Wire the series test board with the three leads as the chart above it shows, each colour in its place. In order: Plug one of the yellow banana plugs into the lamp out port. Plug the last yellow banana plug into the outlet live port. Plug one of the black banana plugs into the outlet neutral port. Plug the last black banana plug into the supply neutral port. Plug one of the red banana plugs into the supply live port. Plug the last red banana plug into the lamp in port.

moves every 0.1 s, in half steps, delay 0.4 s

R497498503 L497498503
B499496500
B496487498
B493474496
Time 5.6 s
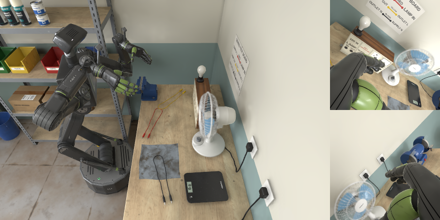C545 R457651449584546528533495406096t515488623i521606624m504606625r487607622l472604602e375655396 L459676534528530409409477465096t515512623i521394624m504394625r487393622l472396602e421729589

L495496488 B490463495
B487455494
R498500487 B486451494
B486452494
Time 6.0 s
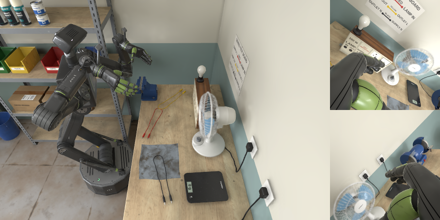C545 R457651447584547527533495406096t515488623i521606624m504606625r487607622l472604602e375655394 L459676532527530408409476465096t515512623i521394624m504394625r487393622l472396602e421729587

B488456494
B490464495
B493475497
B497488498
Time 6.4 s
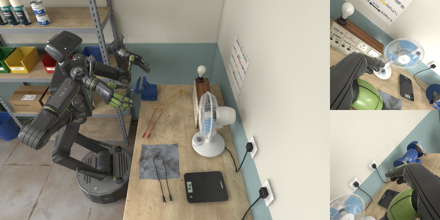C545 R454651422585546526531496405096t515488623i521606624m504606625r487607622l472604602e371655374 L457676507526530408409477467096t515512623i521394624m504394625r487393622l472396602e421729566

B501495494
B505492484
B510484469
B515476455
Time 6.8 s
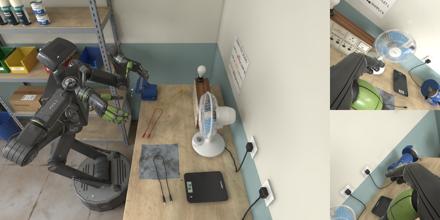C545 R452651406585546525530496405096t515488623i521606624m504606625r487607622l472604602e368653359 L456676491525530408408477468096t515512623i521394624m504394625r487393622l472396602e420729549

B518469443
B519464436
B521461431
B521461428
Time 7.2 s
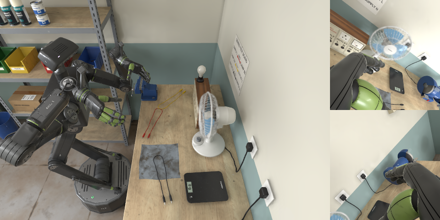C545 R449650395587546517522495403096t515488623i521606624m504606625r487607622l472604602e362655351 L461676479517530406406477476096t515512623i521394624m504394625r487393622l472396602e431729536

B521462428
B520464433
B517468443
B514474453
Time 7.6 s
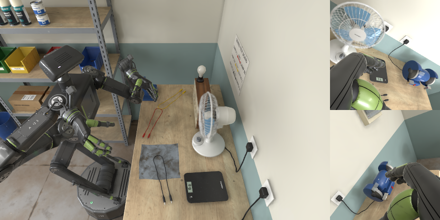C545 R443651363589546502504496400096t515488623i521606624m504606625r487607622l472604602e351655340 L469676444500530405403477493096t515512623i521394624m504394625r487393622l472396602e446729513

B511482465
B507490479
hold
hold
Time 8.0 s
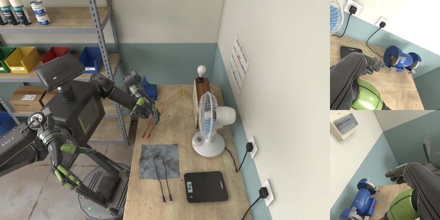C545 R429651334587546485485496401096t515488623i521606624m504606625r487607622l472604602e333655328 L470676409481530407403477512096t515512623i521394624m504394625r487393622l472396602e461729479

hold
hold
hold
R498500496
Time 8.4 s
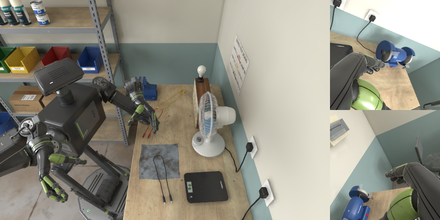C545 R424651328586546480480495402096t515488623i521606624m504606625r487607622l472604602e326654326 L469676400477530408404477517096t515512623i521394624m504394625r487393622l472396602e465729467

hold
hold
hold
hold
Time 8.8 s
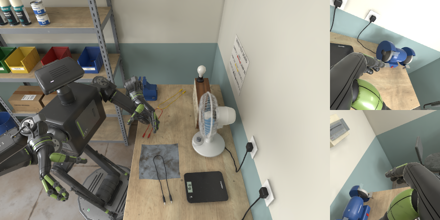C545 R424651328586546480480496402096t515488623i521606624m504606625r487607622l472604602e327655325 L469676400477530408404477517096t515512623i521394624m504394625r487393622l472396602e465729467

hold
Li498500500m500513500r500505501
Li496500500m500539491r500528499l501515506
Li495500500m501556468r501560478l505546502
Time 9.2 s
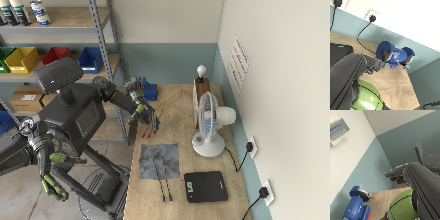C545 R424651328586546480480495402096t515488623i521606624m504606625r487607622l472604602e327654325 L469676400477530408404477517096t515512623i521394624m504394625r487393622l472396602e465729467

Lm502546454r502559452l507563478
Li498500500m502523460r504534447l506547454
Lm501506479r502508466l504519457
Ll500500479
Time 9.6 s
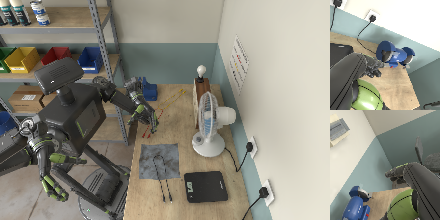C545 R424651328586546480480496402096t515488623i521606624m504606625r487607622l472604602e327655325 L469676400477530408404477517083t515512623i517394624m504433615r486426619l473415609e465729467

Ll500499493
L502496510500498500500t500491501i500509501m500500499
L510492525503492500500t500488501i500511501e518482528
L521490547507486501500t500487501i500513500e534466561
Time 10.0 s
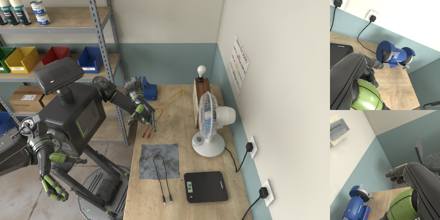C545 R424651328586546480480495402096t515488623i521606624m504606625r487607622l472604602e327654325 L469676400477530408404477517072t515512623i516395624m506456576r490460567l479462564e465729467

L530492573511478502500t500490497i499513491e542452592
L535494594513472503500t500489490i500514484e538442615
L536498602516470503500t501487483i501512484e528438627
L538504604519470506500t501490486i502510491e513436632
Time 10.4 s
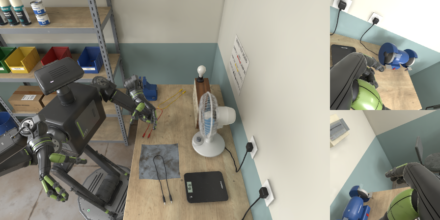C545 R424651328586546480480496402096t515488623i521606624m504606625r487607622l472604602e327654325 L471675403481532407404477512057t515502624i516405625m506456574r490460566l478461560e467727470

L536510602522470508500t500489491i501510497e497436635
L538514604523470510500t500489497i501511500e480434633
L536518602523470510500t501490499i501505500e465436633
L536522602523470510500i500501499e450434626
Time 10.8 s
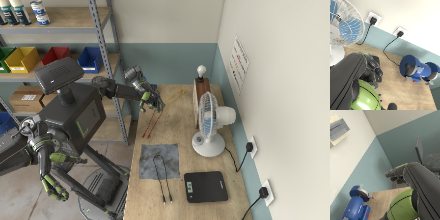C545 R424651328586546480480495402096t515488623i521606624m504606625r487607622l472604602e327655325 L480676423499542409404474489033t516487612i516422609m506456574r490460566l478461560e475716493

L536526602525470511500t500496498i501507497m500500498r500500498l501500498e440432612
L536530602525470511500t500501500i500502500m500501500r500500499l501500500e436440596
L536532602525472511500t500499500m500500501e444462571
L537534601525472511500t501497499i501504499m500500501l500499500e457484550
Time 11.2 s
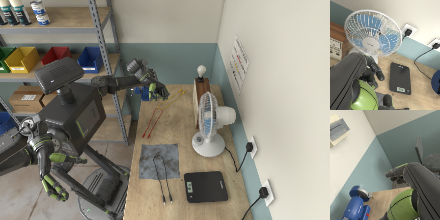C545 R424651328586546480480495402096t515488623i521606624m504606625r487607622l472604602e327655325 L489680445516557419411472463015t517475607i517432608m506456574r490460566l478461560e471702522

L536540597525472508500t501499500i500499500r500500501l500499500e466498534
L536544597525470508500t500499500l500500501e468502531
L533544594523470507500t500501501i499497501l500500501
L533546594523470504500
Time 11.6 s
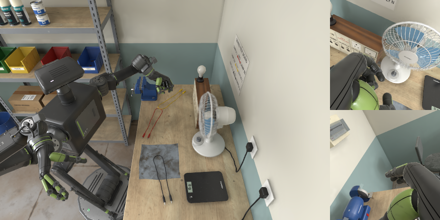C545 R424651328586546480480495402096t515488623i521606624m504606625r487607622l472604602e327655325 L498688468526572436424474440012t517473607i518435607m506457574r490460565l479461560e458690543

L533550594521470503500
L531554593518470500500
L531554590517470499500
L529554589514470499500
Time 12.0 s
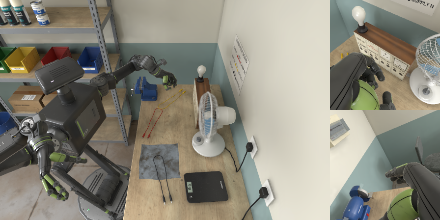C545 R424651328586546480480495402096t515488623i521606624m504606625r487607622l472604602e327655325 L506698490534584457441483421011t518471606i518434607m506457574r490460566l479461560e450690551

L528556590513470498500
L527558589510470495500
L526560586508468494500
L526562586508468494500
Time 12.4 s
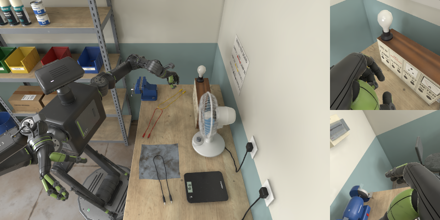C545 R424651328586546480480495402096t515488623i521606624m504606625r487607622l472604602e327655325 L515712513541589479462495407011t518472607i517434607m506457574r490460566l479461560e442692557

L526564583505468494500
L523564581502468494500
L522566579500468494500
L523568578500466494500
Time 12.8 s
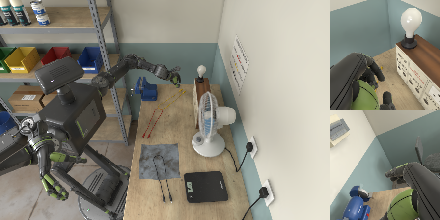C545 R424651328586546480480495402096t515488623i521606624m504606625r487607622l472604602e327655325 L520723531547588493482502402011t518472607i517434607m506457574r490460566l479461560e438693559

L523568575500466497500
L519572569498468499500
L519576567496468499500
L517576557496468499500
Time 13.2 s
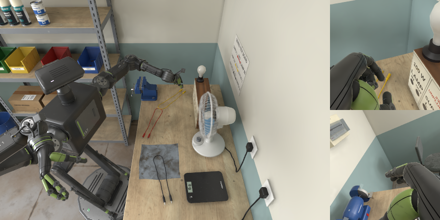C545 R424651328586546480480495402096t515488623i521606624m504606625r487607622l472604602e327655325 L526740552551586507509503400011t518472607i517434607m506457574r490460566l479461560e438696559

L512570542496470502500
L508558528496474505500e537528466
L502542513497480503500
L499526502499486502500
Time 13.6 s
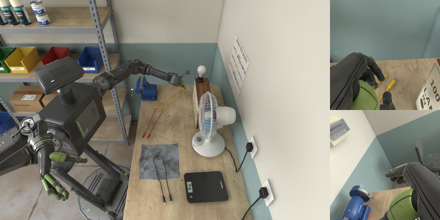C545 R424651328586546480480495402096t515488623i521606624m504606625r487607622l472604602e327655325 L530754566548586516530501405011t518472607i517434607m506457574r490460566l479461560e442701556

L496512499
hold
hold
hold
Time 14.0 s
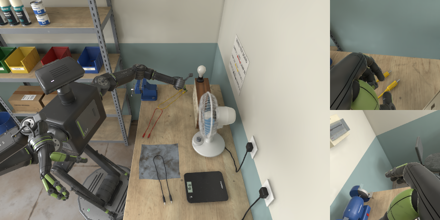C545 R424651328586546480480495402096t515488623i521606624m504606625r487607622l472604602e327655325 L532767571543587523547500412011t518472607i517434607m506457574r490460566l479461560e450708548

hold
L500496497
L497494497
hold
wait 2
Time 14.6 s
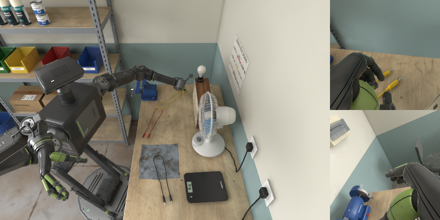C545 R424651328586546480480495402096t515488623i521606624m504606625r487607622l472604602e327655325 L531767571542588523547500412011t518472607i517434607m506457574r490460566l479461560e450708548

L502514507
L504530517
L505536522500502500500
L503536524
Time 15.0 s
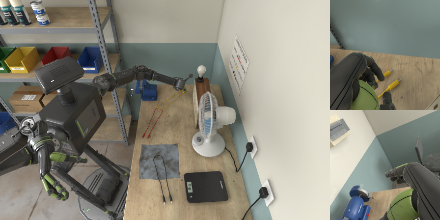C545 R424651328586546480480495402096t515488623i521606624m504606625r487607622l472604602e327655325 L531767571542588523547500412011t518472607i517434607m506457574r490460566l479461560e450708548

L502536523
L501532520
L502524510
L502514501
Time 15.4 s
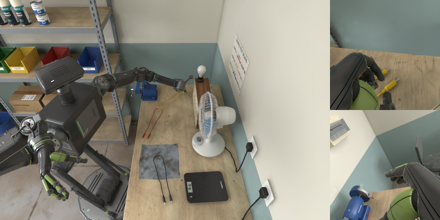C545 R424651328586546480480495402096t515488623i521606624m504606625r487607622l472604602e327655325 L532773575542588522547500412011t518472607i517434607m506457574r490460566l479461560e451710547

L501506493
L501502490
L503502490
L503502490
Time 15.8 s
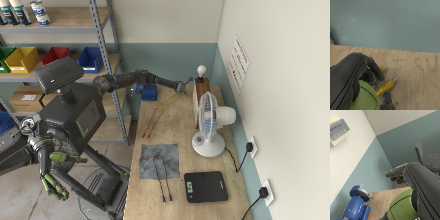C545 R424651328586546480480495402096t515488623i521606624m504606625r487607622l472604602e327655325 L533781578543588522547500412011t518472607i517434607m506457574r490460566l479461560e453714543

L502508491
L500512497
hold
hold
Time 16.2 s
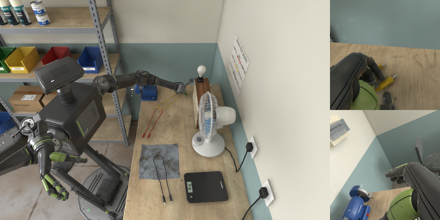C545 R424651328586546480480495402096t515488623i521606624m504606625r487607622l472604602e327655325 L534782577543588522547500411011t518472607i517434607m506457574r490460566l479461560e454715542

Lt499495500i500504501
hold
Li501504501
Lt500498500i501505500
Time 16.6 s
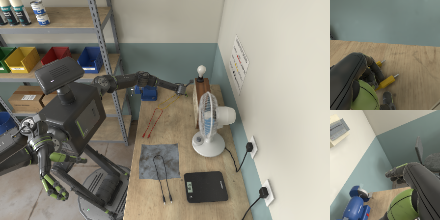C545 R424651328586546480480495402096t515488623i521606624m504606625r487607622l472604602e327655325 L534783576543588523547500412011t518472606i518435607m506457574r490460566l479461560e454716541

Li500505500
Lt500499500i500505500
Lt500501500i500501500
Lt501498498i501503498m500500499r500500499l500500499
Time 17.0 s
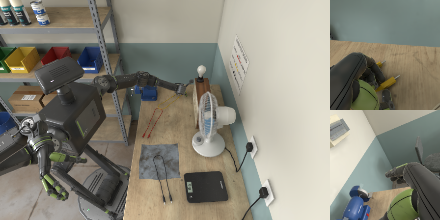C545 R424651328586546480480495402096t515488623i521606624m504606625r487607622l472604602e327655325 L534783576543588523547500412005t517467606i518438608m506457574r490460566l479461560e454716541

Lt501494497i501506497m500500497r500500497l500500497
Lt501492496i501508496l501500497
Lm500500497r500500497
Lt501492497i502508497m500500497r500500497l501499498
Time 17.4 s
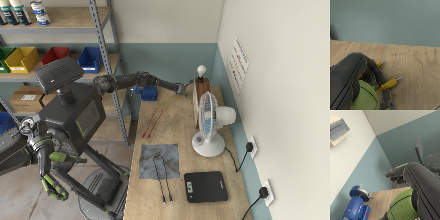C545 R424651328586546480480495402096t515488623i521606624m504606625r487607622l472604602e327655325 L534783576543588523547500412003t517467606i518441608m506457574r490460566l479461560e454716541

Lm500500497r500500497l500500498
Lm500500497r500500497l500500498
Lt501492497m500500497r500500497l500500498
hold
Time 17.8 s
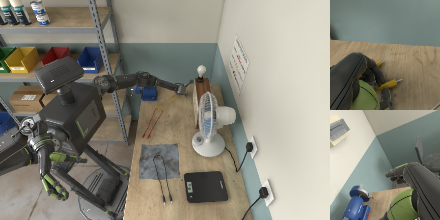C545 R424651328586546480480495402096t515488623i521606624m504606625r487607622l472604602e327655325 L534783576543588523547500412000t518465605i519443607m506457570r490460563l479460557e454716541

L500498500m500500497r500499497l500499498
L498490499
L498482499i500508495m500499498l500499498
L500472500t501496498i499506497m500499498r499499499l500499498
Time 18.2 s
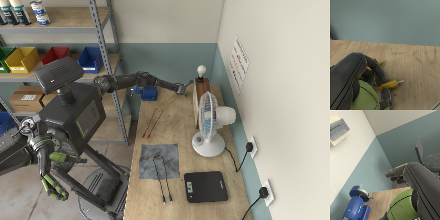C545 R424651328586546480480495402096t515488623i521606624m504606625r487607622l472604602e327655325 L534783576543588523547500412000t517465605i520443608m506456567r490460559l479460554e454716541

L497466497500502500500t501498499i499504498
L492460488498506499500r499498499
L484458479494512498500
L479460466491520498500t501497499i501504498m500500501
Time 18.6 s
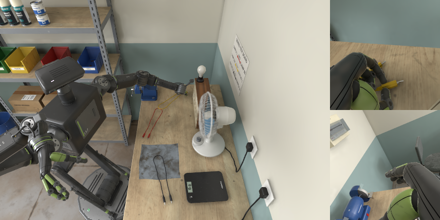C545 R424651328586546480480495402096t515488623i521606624m504606625r487607622l472604602e327655325 L534781576543588522547500412000t517465605i519443608m506456564r491459557l478459552e454715542

L473464458491524498500t501496498i501505497
L471472451490526499500t501495498i501506497
L473480448489528498500t501493497i501507496m500499499
L480486443489530498500
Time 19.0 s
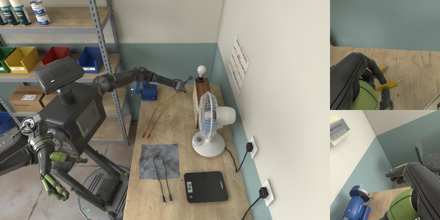C545 R424651328586546480480495402096t515488623i521606624m504606625r487607622l472604602e327655325 L532773572545588517541497409001t517465606i518443608m506455563r490458556l478458551e450711548

L487490444489528501500t502491496i502508495
L504498456489526501500t501493497i501507496
L517502467492524501500t501495498i501506497
L521504481493518502500t501497499i501503498
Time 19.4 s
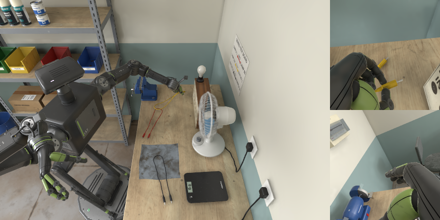C545 R424651328586546480480495402096t515488623i521606624m504606625r487607622l472604602e327655325 L527768561548588501521490403001t517465606i518443608m506455563r490457556l478458551e441703556

L516502493494512500500
L508500499m500501501
Lt501497499i500504498
L500496500
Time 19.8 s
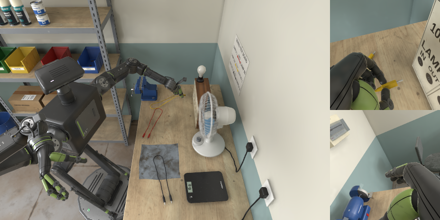C545 R424651328586546480480495402096t515488623i521606624m504606625r487607622l472604602e327655325 L528768552546588486503483402001t517465606i518443608m506455562r490457556l478458551e438700558

hold
hold
L498498499
L507500498500504500500
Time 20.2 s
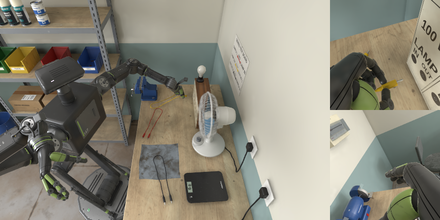C545 R424651328586546480480495402096t515488623i521606624m504606625r487607622l472604602e327655325 L530769551545588483499481402001t518466606i519443608m506455563r490457556l478458551e439701558

L521500497500510497500e510500495
L530500496500514497500
L532500496500514497500
L528502495500512497500
L518500497
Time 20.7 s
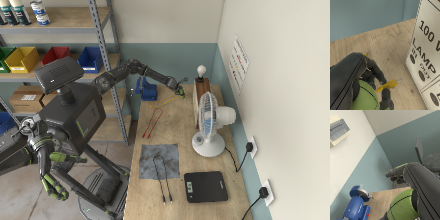C545 R424651328586546480480495402096t515488623i521606624m504606625r487607622l472604602e327655325 L531769551545587482497481402001t518466606i518443608m506456563r490457556l478458551e439701558

L511498499
L508496499
L507496498
L504496498
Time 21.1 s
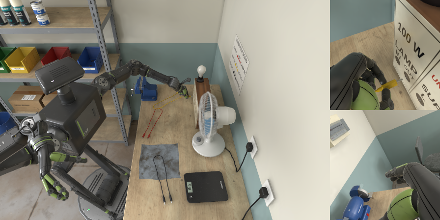C545 R424651328586546480480495402096t515488623i521606624m504606625r487607622l472604602e327655325 L538770550545587477488481403001t518466606i518443608m506456563r490457556l478458551e442703556

L504496498
L506498500
L504498498
hold
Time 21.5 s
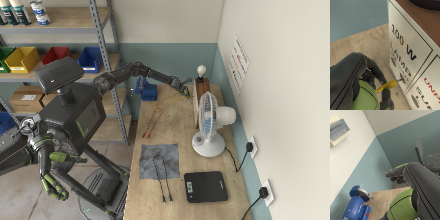C545 R424651328586546480480495402096t515488623i521606624m504606625r487607622l472604602e327655325 L540770550545586477488481403001t518466606i518443608m506456563r490457556l478458551e443704555

Lt501496498i501505497
L501498498t501495498i501506497
Lt501494497
L503498497t501488494i502512493m500500501r500500501l500500501
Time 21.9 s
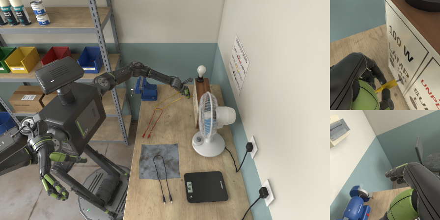C545 R424651328586546480480495402096t515488623i521606624m504606625r487607622l472604602e327655325 L540770551545587477488481403001t518466606i518443608m506456563r490457556l478458551e444704554

L504496495t502480488i504518487
L507496495t503477486i503522483
Li500524481m500500499r500499499
L505496491l501500499
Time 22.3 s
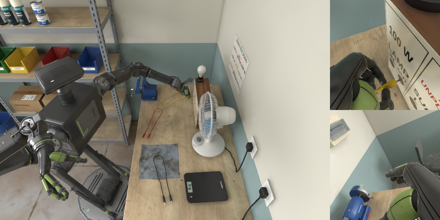C545 R424651328586546480480495402096t515488623i521606624m504606625r487607622l472604602e327655325 L541770551545587477488481403001t518465606i519443608m506456563r490457556l478458551e444704554

L507496492
L508496494t506478486m500499499
L511496491
L513496490
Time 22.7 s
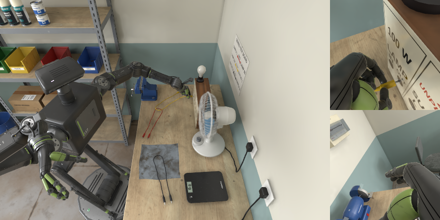C545 R424651329586546480480495402096t515488623i521606624m504606625r487607622l472604602e327655325 L541770551545587478488481403000t516463605i519443608m506456564r490457557l478458552e445705554

L515496489
L519494487
L526494488
L527496487
